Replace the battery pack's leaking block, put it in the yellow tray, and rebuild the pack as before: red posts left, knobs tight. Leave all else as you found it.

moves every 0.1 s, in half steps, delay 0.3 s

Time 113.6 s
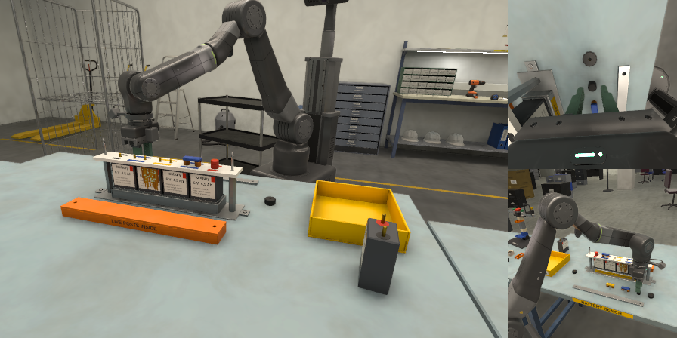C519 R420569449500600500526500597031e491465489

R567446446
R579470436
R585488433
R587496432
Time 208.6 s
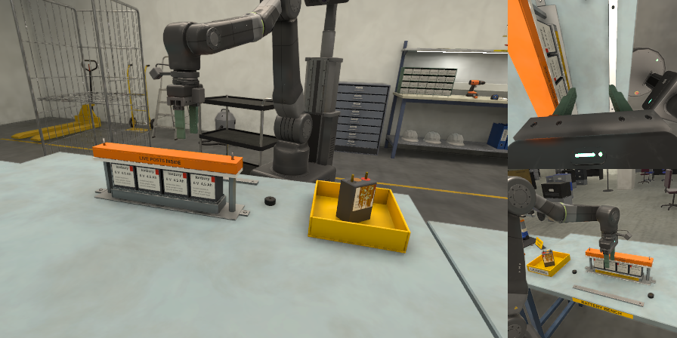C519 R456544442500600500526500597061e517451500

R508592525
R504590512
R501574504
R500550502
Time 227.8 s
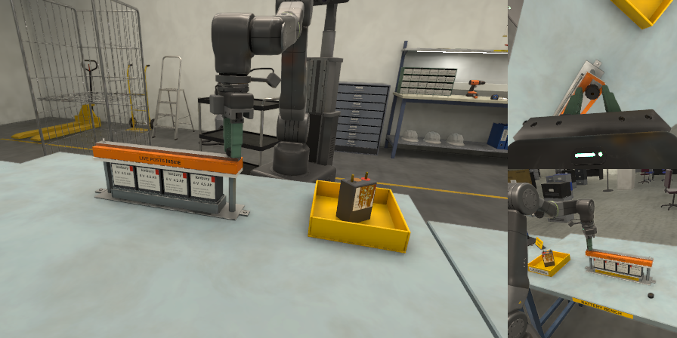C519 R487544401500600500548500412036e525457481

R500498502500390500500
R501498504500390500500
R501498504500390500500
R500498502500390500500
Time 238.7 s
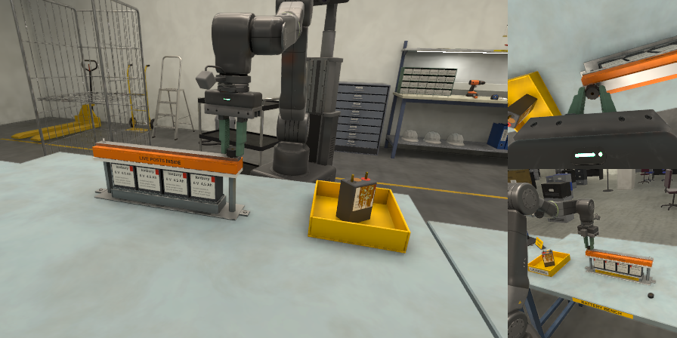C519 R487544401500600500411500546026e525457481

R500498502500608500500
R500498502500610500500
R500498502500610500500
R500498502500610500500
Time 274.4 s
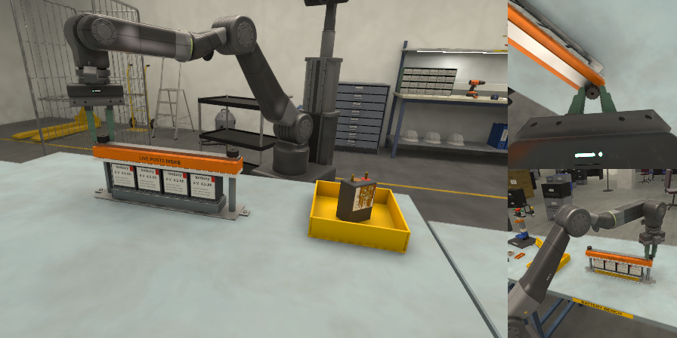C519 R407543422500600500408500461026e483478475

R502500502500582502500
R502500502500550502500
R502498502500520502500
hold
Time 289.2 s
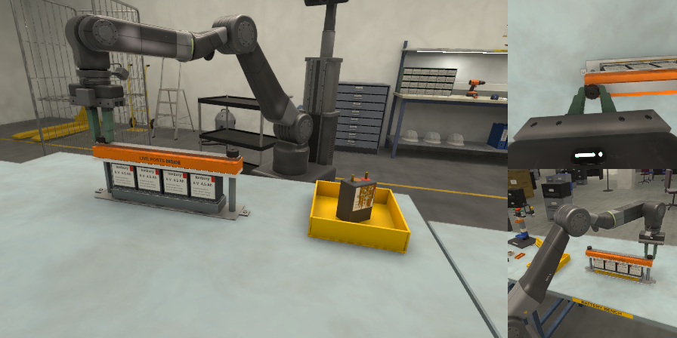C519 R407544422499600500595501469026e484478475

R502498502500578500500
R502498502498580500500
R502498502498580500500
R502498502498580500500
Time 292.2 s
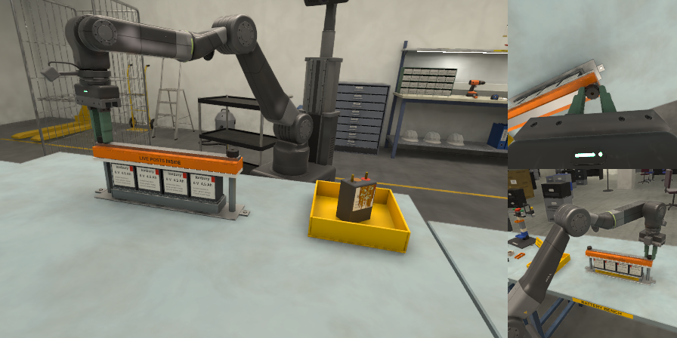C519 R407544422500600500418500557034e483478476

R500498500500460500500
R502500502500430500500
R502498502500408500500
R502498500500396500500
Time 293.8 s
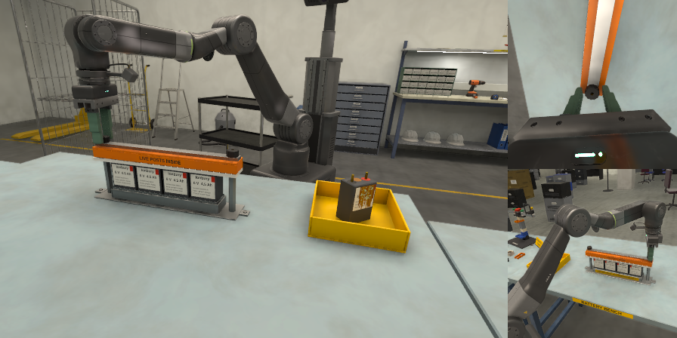C519 R407544422500600500500500400037e483478475

hold
R502498500
hold
R502498502
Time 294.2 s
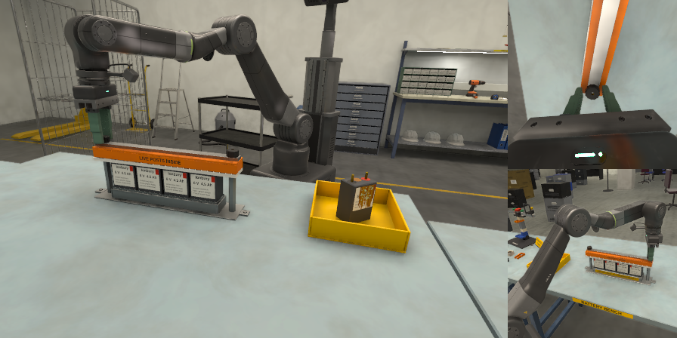C519 R407544423500600500501500400037e483478475

hold
R502498502500502500500
R502498502500524500500
R502498502500552500500
R502498502500570500500
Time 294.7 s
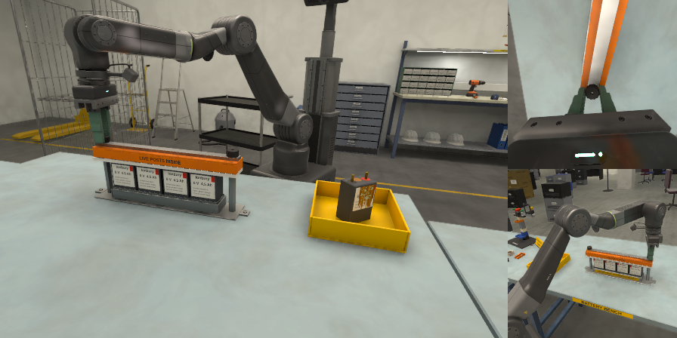C519 R407544422500600500501500400026e483478475

R502498502500484500500
hold
hold
hold
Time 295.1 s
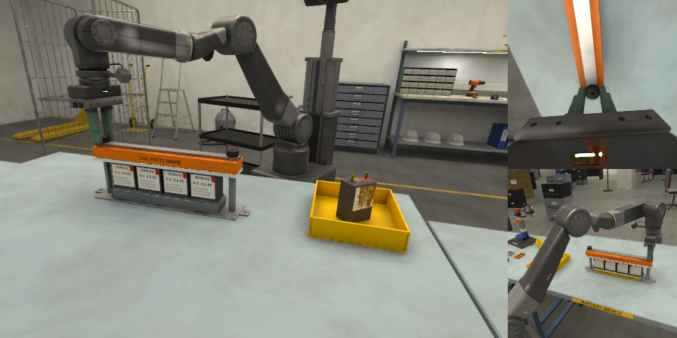C519 R407544422500600500472500404026e483478475

hold
R502498502500496500516
hold
hold
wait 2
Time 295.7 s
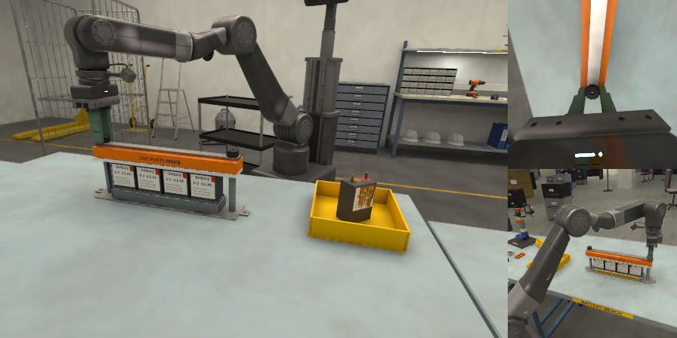C519 R407544422500600500490500401026e483478475

hold
R502492500
R502476500
R503454504
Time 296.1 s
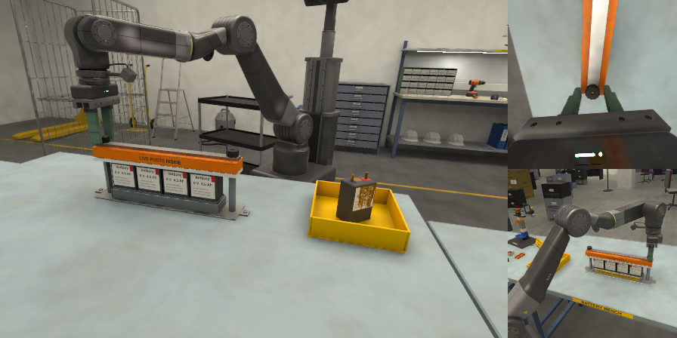C519 R407544423500600500491500400042e483478475

R509432509
R519422517
R533426532
R547440546
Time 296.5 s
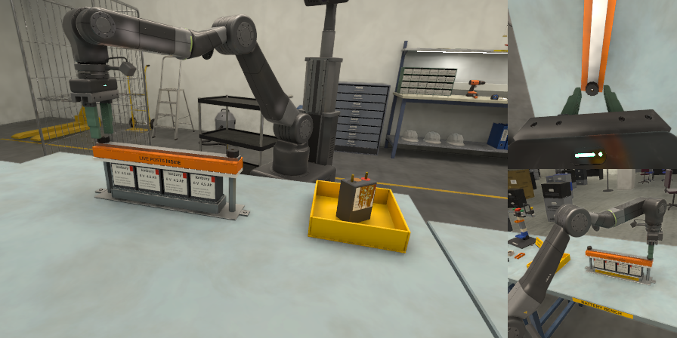C519 R407539422500600500491500400042e483478475

R557456554
R554470553
R543480542
R528486528
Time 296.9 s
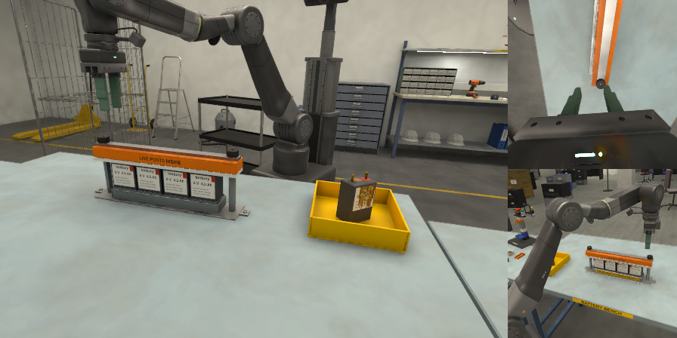C519 R412525427500600500491500400042e490469482

R514492514
hold
hold
hold
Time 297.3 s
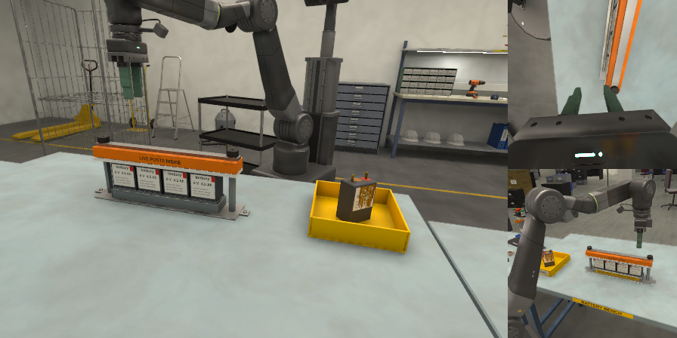C519 R423519438500600500491500400042e499460491

hold
hold
hold
hold
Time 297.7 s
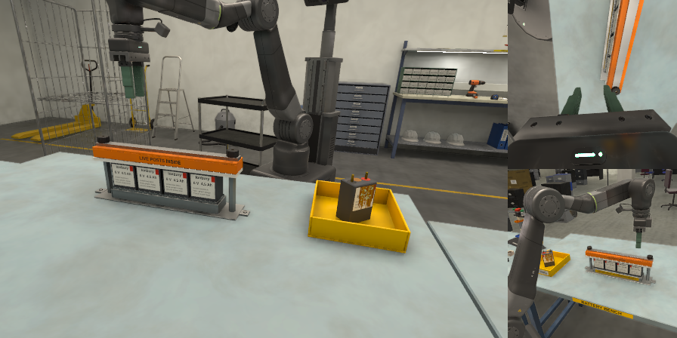C519 R423519438500600500491500400042e499460491

hold
hold
hold
hold
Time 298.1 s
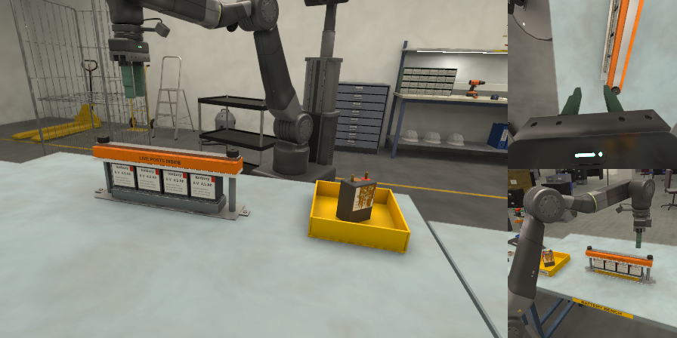C519 R423519438500600500491500400042e499460491

done
